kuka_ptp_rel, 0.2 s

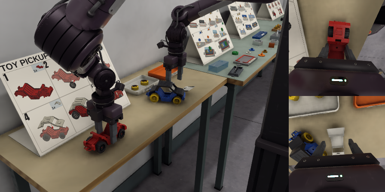R joints 25 47 -54 79 -60 -34 101, 414 -292 50, 2 0 -100, -3 -100 0, 76. L joints 29 36 -68 81 -58 -42 25, 371 173 23, 0 1 -100, -100 -4 0, 49. Torso joints 916. Base. Camera -191 672 536, 56 -70 -45, -78 -62 -2

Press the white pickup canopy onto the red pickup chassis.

R: PTP_REL {A1 -0.14, A2 -2.36, A3 -1.36, A4 -4.92, A5 3.73, A6 0.81, A7 -4.19}
L: PTP_REL {A1 -0.04, A2 0.07, A3 -0.01, A4 0.05, A5 0.14, A6 0.04, A7 -0.07}
L: GRIP(32.5)
